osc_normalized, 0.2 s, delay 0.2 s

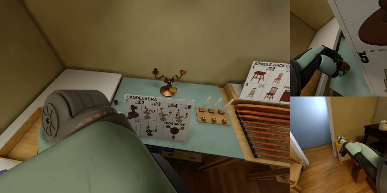R 277 -708 336, 74 6 -67, 8 -100 0, 0, tips 54 81 67, 19 68 88, 4 70 94. L 92 470 90, 0 0 -100, 0 -100 0, 23, tips 12 -20 104, 20 -55 105, 5 -57 105. Base. Head 54 50. Camera 36 60 786, 37 52 -77, 81 -59 0

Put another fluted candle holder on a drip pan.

[-0.001, 0.003, 0.002, 0.000, 0.000, 0.000, 1.00, 0.000, 0.000, 0.000, 0.000, 0.000, 0.000, 0.000, 0.000, 0.000, -0.125, 0.237, 0.193, -0.008, 0.008, 0.226, 0.80, 0.000, 0.000, 0.000, 0.000, 0.000, 0.000, 0.000, 0.000, 0.000, 0.000, 0.000, 0.000, 0.000, 0.000]
